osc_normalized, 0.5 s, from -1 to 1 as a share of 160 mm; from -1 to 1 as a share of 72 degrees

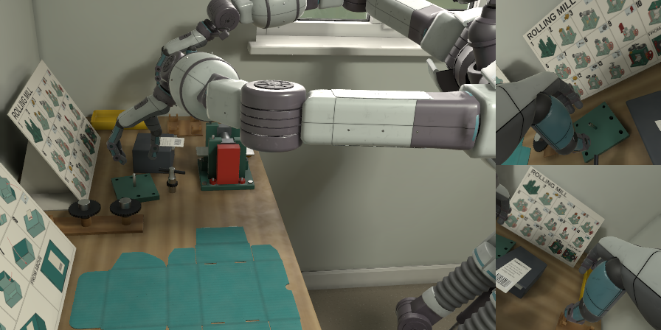R 876 -379 205, 13 4 -99, 96 26 13, 48, tips 21 11 153, 21 104 154, 8 54 93. L 902 -59 113, 0 4 -100, -91 -41 -1, 56, tips 21 -20 153, 34 -96 154, 9 -97 154. Base. Camera 503 1159 758, 8 -88 -47, -99 -11 5

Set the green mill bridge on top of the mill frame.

[0.000, 0.000, 0.000, 0.000, 0.000, 0.000, 0.21, 0.000, 0.000, 0.000, 0.000, 0.000, 0.000, 0.000, 0.000, 0.000, 0.038, 0.014, -0.227, 0.003, 0.002, 0.035, -0.61, -0.001, 0.108, 0.001, 0.000, -0.105, 0.001, 0.000, -0.106, 0.001, 0.000, 0.000, 0.000]
